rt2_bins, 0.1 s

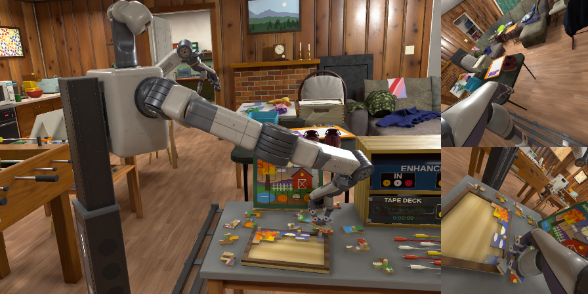R 472 -448 68, -1 0 -100, -39 92 1, 2, tips 16 37 125, 24 53 126, 6 55 126, -10 42 57, -21 41 52. L 551 296 446, 0 0 -100, -100 0 0, 96, tips 15 12 123, 21 -106 124, 4 -106 125, -13 -107 122, -28 -104 102. Base. Camera -388 -1172 611, 54 80 -25, 82 -57 -6

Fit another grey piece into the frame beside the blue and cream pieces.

0 123 126 128 128 128 142 255 128 128 128 128 128 128 128 128 128 128 128 128 128 128 128 128 128 128 128 128 128 0 128 128 128 128 128 128 128 128 128 128 128 128 128 128 128 128 128 128
